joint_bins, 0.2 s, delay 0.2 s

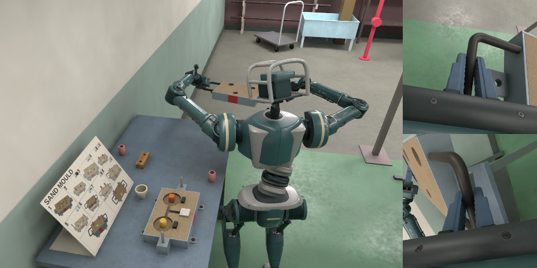R joints 94 63 -77 119 -76 52 86, 460 -118 217, 37 69 -62, -31 -53 -79, 14. L joints 119 47 -124 75 -44 33 -17, 675 247 206, 64 -50 -59, -49 -85 19, 14. Torso joints 331. Base. Camera -1159 410 1067, 83 -6 -56, -7 -100 1

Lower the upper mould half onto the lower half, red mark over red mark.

128 128 128 128 128 128 128 0 128 128 128 128 128 128 128 1 128 128 128 130
